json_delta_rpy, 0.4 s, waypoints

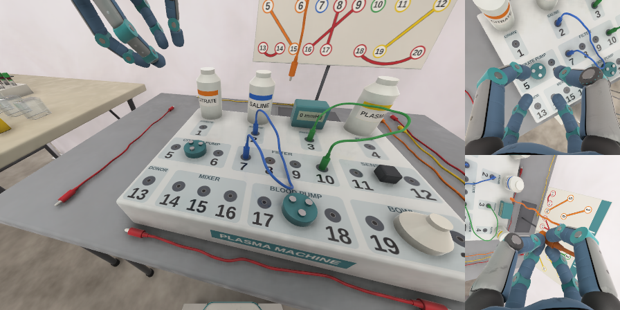R 417 -118 1308, 61 10 -79, 66 -61 44, 6, tips 0 -5 122, 15 0 120, 0 14 120, -5 0 124. L 413 100 1025, 29 -38 -88, 6 -91 41, 41, tips 0 27 123, 27 0 123, 0 -27 123, -27 0 123. Base. Head 0 41. Camera 161 0 1053, 75 0 -66, 0 -100 0

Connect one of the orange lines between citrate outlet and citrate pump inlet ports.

{"right": {"position": {"x": 3.8, "y": 94.3, "z": 0.4}, "rotation": {"roll": 0.1, "pitch": -0.1, "yaw": 0.1}, "grip": 0.00, "thumb": {"thumb_x": 0.0, "thumb_y": 11.5, "thumb_z": -7.3}, "index": {"index_x": -14.1, "index_y": 0.0, "index_z": -7.3}, "middle": {"middle_x": 0.0, "middle_y": -12.2, "middle_z": -6.3}, "ring": {"ring_x": 22.1, "ring_y": 0.0, "ring_z": -15.2}}, "left": {"position": {"x": 0.4, "y": 0.6, "z": 7.0}, "rotation": {"roll": 10.0, "pitch": -7.3, "yaw": -13.4}, "thumb": {"thumb_x": 0.0, "thumb_y": 0.1, "thumb_z": 0.0}, "index": {"index_x": 0.1, "index_y": 0.0, "index_z": -0.1}, "middle": {"middle_x": 0.0, "middle_y": -0.1, "middle_z": 0.0}, "ring": {"ring_x": -0.1, "ring_y": 0.0, "ring_z": -0.1}}}
